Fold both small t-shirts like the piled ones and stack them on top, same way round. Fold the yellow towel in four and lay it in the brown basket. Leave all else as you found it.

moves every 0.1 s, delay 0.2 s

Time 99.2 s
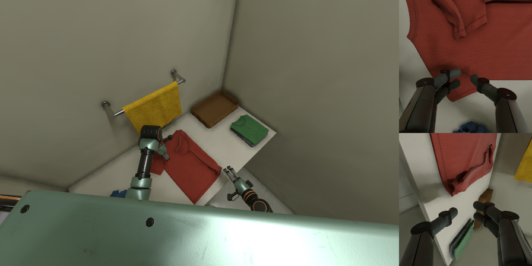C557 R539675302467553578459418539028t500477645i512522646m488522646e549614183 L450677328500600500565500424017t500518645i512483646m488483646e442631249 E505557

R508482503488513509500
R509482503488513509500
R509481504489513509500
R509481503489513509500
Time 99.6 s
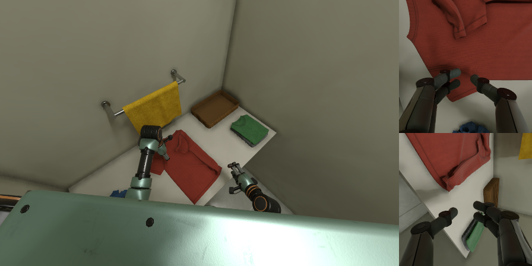C557 R542668303474562574479422558028t500477645i512522646m488522646e547613183 L450677328500600500565500424017t500518645i512483646m488483646e442631249 E505557

R509481503488513509500
R509482503488513508500
R508482503489513508500
R507485503491510507500
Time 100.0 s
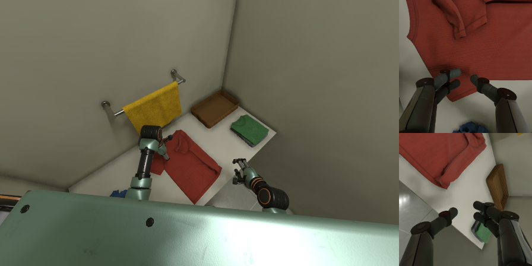C557 R546660305478571567500431572028t500477645i512522646m488522646e546615186 L450677328500600500565500424017t500518645i512483646m488483646e442631249 E505557

R505490501494507505500
R503494500497504502500
hold
hold
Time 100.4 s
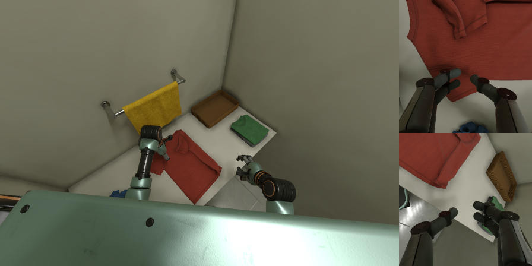C557 R549655305481576562516440579028t500477645i512522646m488522646e549619191 L450677328500600500565500424017t500518645i512483646m488483646e442631249 E505557

hold
hold
hold
hold
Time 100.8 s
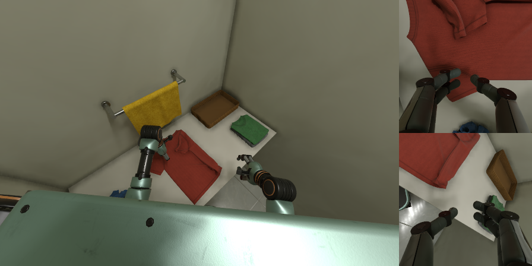C557 R549655306481576562516440579028t500477645i512522646m488522646e548619191 L450677328500600500565500424017t500518645i512483646m488483646e442631249 E505557

hold
L499499499 B500499501
L498499499 B501498501
B501497501
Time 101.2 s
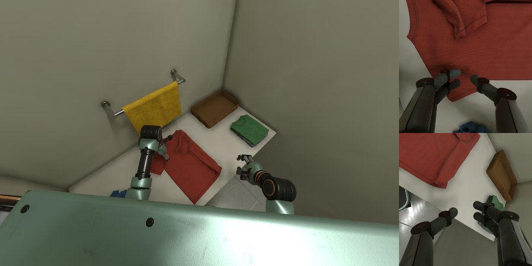C557 R549655306481576562516440579028t500477645i512522646m488522646e548619191 L450677328500600500565500424017t500518645i512483646m488483646e442631249 E505557

L499500499500501500500 B501497502
L498500499 B501496502
L497499499 B502495502
L497499499 B502495503
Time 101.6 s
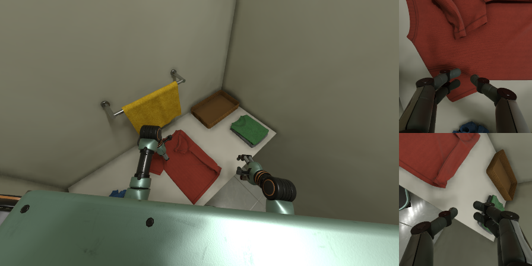C557 R549655305481576562516440579028t500477645i512522646m488522646e547619191 L449678327500600500565500424017t500518645i512483646m488483646e441631249 E505557

L497499499500501500500 B502495504
L496499499 B502494504
L495499499 B502493503
L496499499500501500500 B502492504
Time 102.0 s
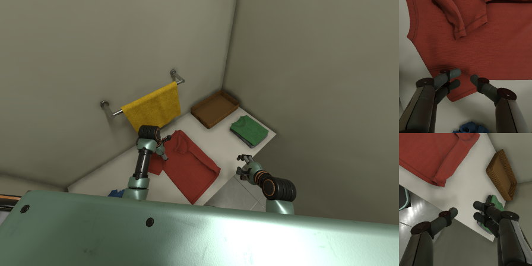C557 R549655305481576562516440579028t500477645i512522646m488522646e547619191 L447677327500600500564500423017t500518645i512483646m488483646e439631249 E505557

L496499499 B503492504
L495499498500501500500 B503491505
L495500499 B503491505
L494500499500501500500 B503490505
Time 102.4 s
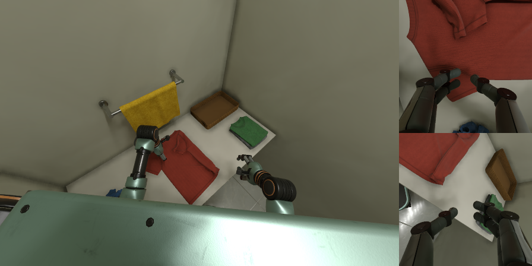C557 R549655306481576562516440579028t500477645i512522646m488522646e547619191 L445677328500600500563500423017t500518645i512483646m488483646e437631249 E505557

L494499499500501500500 B504490505
L493499499500501500500 B504490506
L493499499500502500500 B504489507
L493499499 B503488507
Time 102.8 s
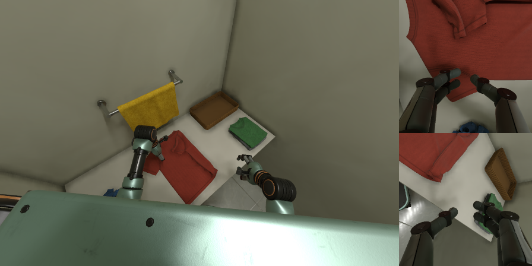C557 R549655306481576562516440579028t500477645i512522646m488522646e547619191 L443677327500600500562500422017t500518645i512483646m488483646e434630249 E505557

L493499499 B504488507
L493499499500501501500 B504488507
L492499499500502500500 B504487507
L492499500500502500500 B504486507
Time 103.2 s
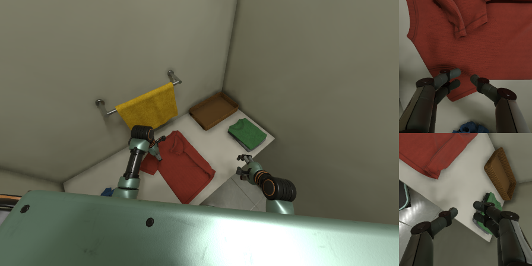C557 R549655306481576562516440579028t500477645i512522646m488522646e547619191 L440677327500600500561500421017t500518645i512483646m488483646e430630249 E505557

L491499499 B505486507
L492499499500501500500 B505486508
L491500499500502500500 B505485508
L491500500 B505485508
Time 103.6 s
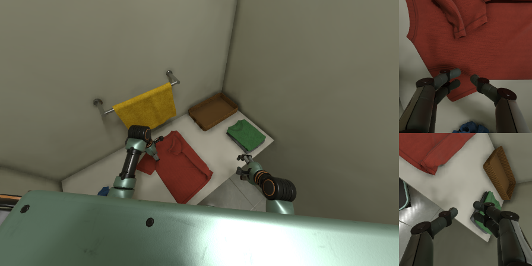C557 R549655306481576562516440579028t500477645i512522646m488522646e547619191 L436677327500600500559500419017t500518645i512483646m488483646e426629249 E505557

L491499500501502500500 B505485508
L491498500 B505485509
L490499499500502500500 B506484509
L490499499 B506484509
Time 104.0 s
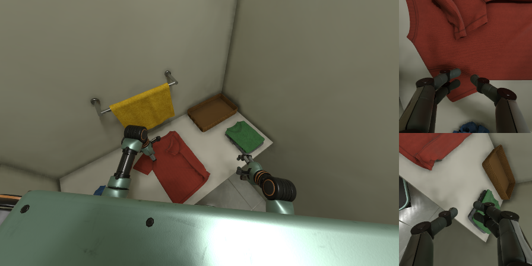C557 R549655306481576562516440579028t500477645i512522646m488522646e547619191 L433678327500600500557500418017t500518645i512483646m488483646e421628249 E505557

L490499500500502500500 B506483509
L490499500500502500500 B505483509
L490499499500502500500 B505483509
L490499499500502500500 B506483510
